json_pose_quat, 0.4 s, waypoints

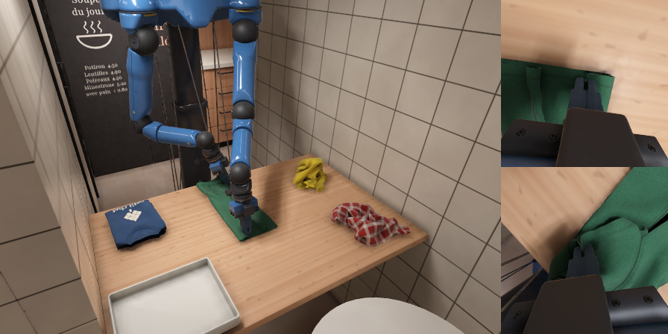R 289 13 39, 13 35 -93, 85 -51 -8, 3. L 605 -51 26, 24 -1 -97, 0 -100 1, 4. Base. Camera 1377 -459 829, -75 41 -52, 47 88 1
{"right": {"position": [0.289, 0.013, 0.039], "rotation": [0.124, -0.858, -0.477, -0.144], "gripper": 0.003}, "left": {"position": [0.605, -0.051, 0.026], "rotation": [0.003, 0.992, 0.000, 0.123], "gripper": 0.004}, "base": [0.000, 0.000, 0.000]}

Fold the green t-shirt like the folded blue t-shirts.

{"right": {"position": [0.289, 0.016, 0.041], "rotation": [0.126, -0.858, -0.476, -0.144], "gripper": 0.026}, "left": {"position": [0.606, -0.045, 0.026], "gripper": 0.032}}
